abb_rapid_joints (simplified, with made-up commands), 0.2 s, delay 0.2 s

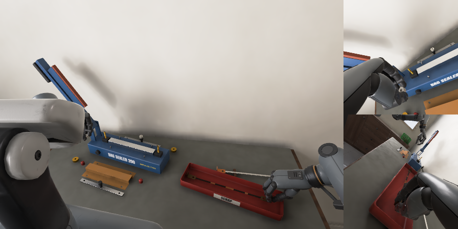R joints -5 85 7 97 132 -82 -81, 442 -414 49, 5 19 -98, 11 97 19, 0, tips 17 42 123, 24 56 124, 6 53 124, -14 43 57. L joints 13 80 0 139 60 -83 55, 499 282 162, 3 0 -100, -100 -6 -3, 8, tips 17 -34 123, 25 -59 125, 6 -59 124, -13 -41 61. Torso joints 529. Camera -59 -194 673, 82 19 -55, 22 -98 -2
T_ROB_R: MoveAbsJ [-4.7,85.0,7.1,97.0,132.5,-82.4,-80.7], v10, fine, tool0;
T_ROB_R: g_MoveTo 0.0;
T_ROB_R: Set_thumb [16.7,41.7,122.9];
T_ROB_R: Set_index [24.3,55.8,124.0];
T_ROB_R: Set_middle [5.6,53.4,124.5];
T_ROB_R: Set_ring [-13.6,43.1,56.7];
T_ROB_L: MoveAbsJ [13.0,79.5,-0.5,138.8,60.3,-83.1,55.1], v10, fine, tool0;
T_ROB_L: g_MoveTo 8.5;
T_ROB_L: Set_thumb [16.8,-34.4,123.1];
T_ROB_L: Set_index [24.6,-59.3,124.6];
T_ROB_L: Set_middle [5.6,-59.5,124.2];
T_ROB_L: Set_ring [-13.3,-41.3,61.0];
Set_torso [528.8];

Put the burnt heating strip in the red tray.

T_ROB_R: MoveAbsJ [-3.2,88.3,1.4,100.9,127.3,-77.7,-78.6], v150, fine, tool0;
T_ROB_R: Set_thumb [18.0,58.6,115.9];
T_ROB_R: Set_index [23.3,47.9,120.9];
T_ROB_R: Set_middle [5.6,43.4,119.7];
T_ROB_R: Set_ring [-13.5,43.2,56.7];
T_ROB_L: MoveAbsJ [12.6,79.5,-0.9,139.0,59.6,-82.7,55.2], v20, fine, tool0;
T_ROB_L: g_MoveTo 0.0;
T_ROB_L: Set_thumb [17.1,-37.7,121.8];
T_ROB_L: Set_index [24.6,-57.8,124.6];
T_ROB_L: Set_middle [5.6,-57.2,124.1];
T_ROB_L: Set_ring [-13.4,-41.1,60.4];
Set_torso [532.9];
